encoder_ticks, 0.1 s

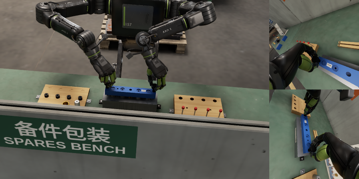R joints 103 45 -99 101 100 -51 -2, 504 -106 939, 0 -1 -100, 55 84 0, 20, tips 14 30 124, 25 64 125, 6 65 125, -10 40 62, -21 40 56. L joints 117 19 -116 101 83 -92 125, 502 115 938, -1 1 -100, -66 -75 0, 19, tips 16 -30 124, 24 -64 125, 6 -64 125, -10 -40 61, -21 -40 56. Torso joints 333. Base. Camera 1546 74 1869, -73 -3 -68, -8 100 4
3218,2559,921,3197,3181,1463,2025,20,14,30,124,25,64,125,6,65,125,-10,40,62,-21,40,56,3383,2264,728,3192,2988,1006,3471,19,16,-30,124,24,-64,125,6,-64,125,-10,-40,61,-21,-40,56,333,0,0,2048

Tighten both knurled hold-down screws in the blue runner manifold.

3276,2550,856,3274,2991,1464,2405,5,17,49,117,22,52,121,6,55,121,-10,40,59,-21,40,54,3398,2338,724,3274,2908,1118,3312,4,16,-52,117,22,-53,122,6,-53,121,-10,-40,58,-21,-40,54,334,0,0,2048
